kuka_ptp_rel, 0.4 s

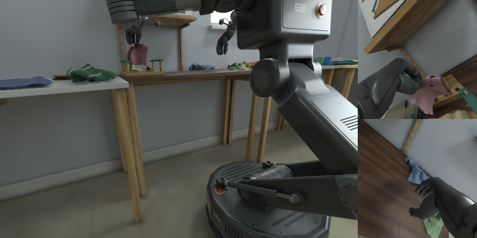R joints 127 41 -119 106 -108 58 -108, 570 -169 903, 0 1 -100, 100 1 0, 47, tips 15 16 125, 21 78 126, 4 78 125, -13 78 122, -28 80 109. L joints 77 71 -63 98 37 -35 49, 656 403 957, 59 0 -81, -81 -1 -59, 0, tips 15 -36 124, 23 -50 125, 5 -52 125, -12 -47 122, -28 -49 110. Torso joints 187. Base. Camera -452 625 848, 87 -38 -32, -41 -91 -3

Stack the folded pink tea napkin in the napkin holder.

R: PTP_REL {A1 0.06, A2 0.00, A3 0.02, A4 0.00, A5 0.05, A6 0.03, A7 -0.03}
R: GRIP(47.0)
L: PTP_REL {A1 -0.12, A2 -0.82, A3 -1.39, A4 -1.42, A5 -1.69, A6 1.43, A7 1.34}
